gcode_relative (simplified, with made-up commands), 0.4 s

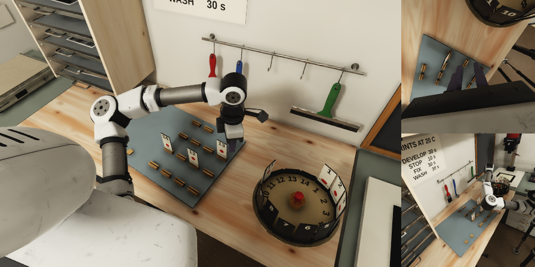R 627 -160 223, 1 0 -100, -92 -40 0, 26. Base. Camera 119 -261 844, 63 25 -74, 31 -95 -5

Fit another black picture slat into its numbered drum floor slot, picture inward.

G91 G1 X14.7 Y95.5 Z-29.9 A-0.4 B0.4 C-31.5 S26.0
